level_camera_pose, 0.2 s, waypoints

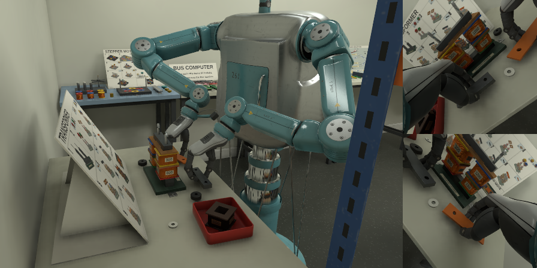R -80 430 977, -3 100 -2, -80 -3 -60, 25, tips 15 25 124, 22 65 125, 4 65 126. L 3 422 816, -3 100 -1, 93 3 36, 21, tips 15 -28 124, 21 -63 126, 4 -64 125. Base. Camera 451, 1 34 94, 100 -2 0
R480608494497600498420497440025t500500500i500500500m500500500 L501606454497600499593503536021t500500500i500500500m500500500 B500500500

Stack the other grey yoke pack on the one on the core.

R480607494497600498420497440010t501516496i499491498m500494498 L501605454497600499593503536006t502481494i500512497m500505498
